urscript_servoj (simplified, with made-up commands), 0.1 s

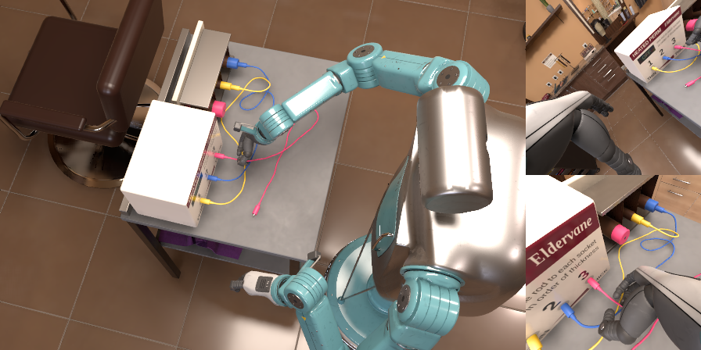R joints 49 30 -63 90 36 -73 141, 543 -122 77, 29 65 -70, 28 -76 -59, 12, tips 17 28 106, 18 66 108, 6 43 74. L joints 19 30 -10 144 26 -113 32, 377 242 229, -2 0 -100, -100 0 2, 96, tips 15 12 123, 21 -106 124, 4 -106 125. Torso joints 389. Base. Camera 256 496 1655, 12 -35 -93, -97 -24 -4
right: servoj([0.8515, 0.5268, -1.0932, 1.5733, 0.6244, -1.2670, 2.4548])
right: rq_move(223)
right: set_thumb([0.017, 0.028, 0.106])
right: set_index([0.018, 0.066, 0.108])
right: set_middle([0.006, 0.043, 0.074])
left: servoj([0.3252, 0.5263, -0.1698, 2.5092, 0.4488, -1.9771, 0.5616])
left: rq_move(0)
left: set_thumb([0.015, 0.012, 0.123])
left: set_index([0.021, -0.106, 0.124])
left: set_middle([0.004, -0.106, 0.125])
set_torso([0.389])
set_base([0.000, 0.000, 0.0000])

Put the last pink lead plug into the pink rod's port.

right: servoj([0.8272, 0.5809, -1.1555, 1.7294, 0.5344, -1.2599, 2.3808])
set_base([0.000, 0.000, 0.0001])
